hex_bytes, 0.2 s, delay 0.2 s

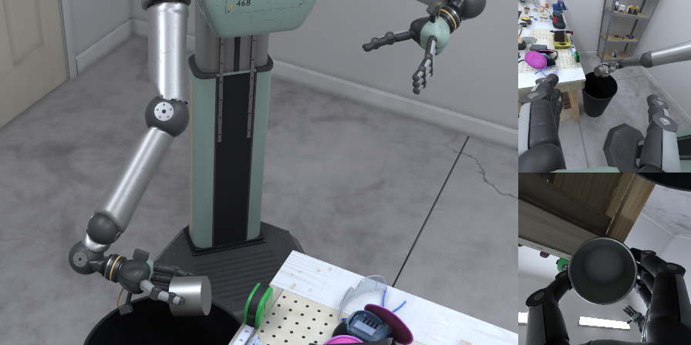R -96 1272 1197, 94 12 -31, 21 50 84, 78, tips 0 -50 145, 23 42 147, 0 46 147, -23 39 147. L 339 866 1518, -73 40 -55, -64 -13 76, 126, tips 0 76 145, 23 -74 147, 0 -74 147, -23 -74 147. Camera 2082, 3 61 79, 100 -5 0

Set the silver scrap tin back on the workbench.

7F67F88076828C37727FC800800800800800800800800800800800800800800800800800800000800800800800800800800800800800800800
